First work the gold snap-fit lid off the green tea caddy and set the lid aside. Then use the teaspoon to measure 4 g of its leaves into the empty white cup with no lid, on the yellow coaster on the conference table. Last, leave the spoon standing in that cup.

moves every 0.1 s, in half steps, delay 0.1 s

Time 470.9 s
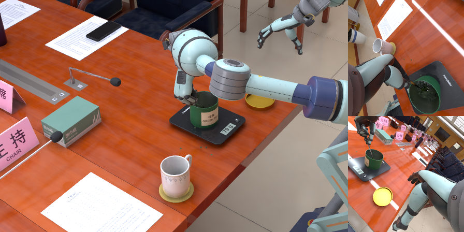C539 R577765668500600499408501540096t515479617i521615619m504616620r487615617e662719715 L504783623545585527540453579000t515459624i516446625m507455563r490457555e530715553

L507510503515500490500
L507510503515500492500e498518514
L509510503513500492500
L506504501507500495500
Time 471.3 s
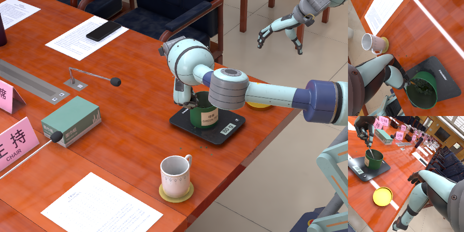C539 R577765668500600499408501540096t515479617i521615619m504616620r487615617e662719715 L505786624551578536536442573000t515459624i516446625m507455563r490457555e529718549

L504500497506498497500
L496496488513500492500
L490496477524500482500
L485502468534500474500
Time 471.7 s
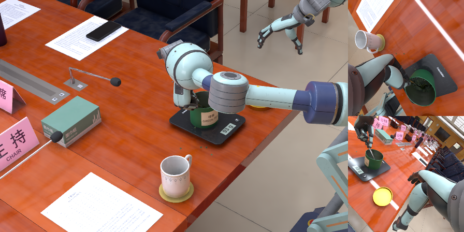C539 R577765668500600499408501540096t515479617i521615619m504616620r487615617e662719715 L505786624556571543532434568000t515459624i516446625m507455563r490457555e528720546

L483504466540500473500
L488502478528500484500
hold
hold
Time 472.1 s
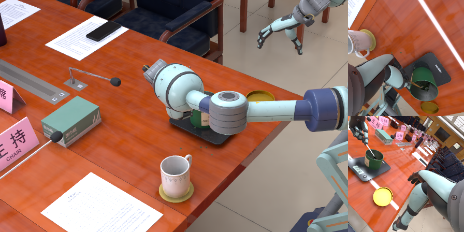C539 R577765667500600499408501540096t515479617i521615619m504616620r487615617e662719715 L502786619566549557519415549000t515459624i516447625m507455563r490457555e528727536

hold
hold
hold
L493506483518500487500
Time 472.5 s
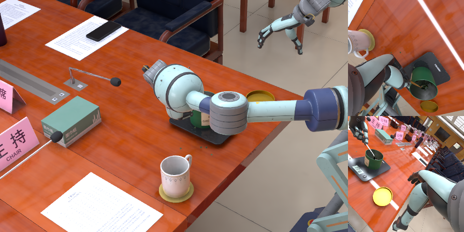C539 R577765668500600499408501540096t515479617i521615619m504616620r487615617e662719715 L502786619566548558519415549000t515459624i516447625m507455563r490457555e528727536

L485514472536500474500
L485518468538500474500
L490512477531500481500
L498506488519498489500
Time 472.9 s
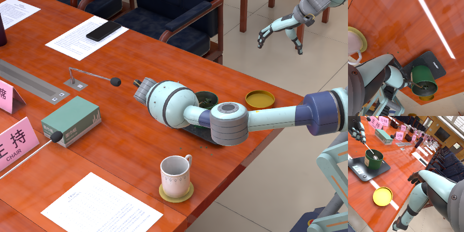C539 R577765668500600499408501540096t515479617i521615619m504616620r487615617e662719715 L499788616571526565506405531000t515459624i516447625m507455563r490457555e528735533

hold
hold
hold
hold
